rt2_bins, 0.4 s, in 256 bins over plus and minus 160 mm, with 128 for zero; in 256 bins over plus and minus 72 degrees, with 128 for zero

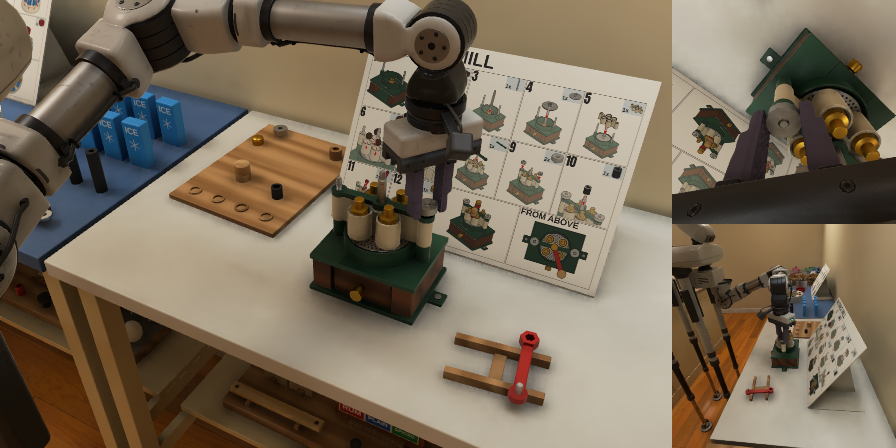R 578 -420 155, 0 0 -100, -69 72 0, 27. Base. Camera -114 -543 645, 75 27 -60, 33 -95 -1

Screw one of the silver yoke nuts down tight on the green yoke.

0 128 128 129 128 128 44 255 128 128 128
